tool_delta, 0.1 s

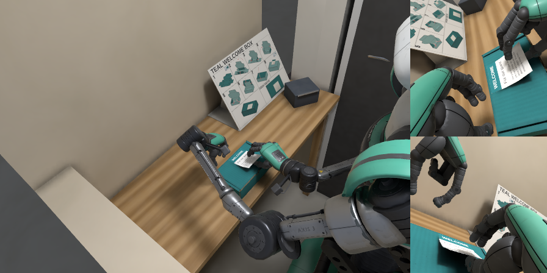R 72 813 690, -50 70 51, -35 -70 62, 19, tips 15 28 124, 23 62 126, 7 62 125, -10 40 66, -21 39 60. L -52 784 675, 0 100 0, -50 0 -87, 33, tips 15 -23 124, 24 -71 125, 7 -71 125, -10 -40 66, -21 -40 60. Base. Camera 910, -9 70 71, 99 13 0

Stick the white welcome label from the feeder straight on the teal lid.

R499493504500500500499t500501500m500500500r500500500l500500500 L500500500500500500501t500500500i500500500m500500500l500500500
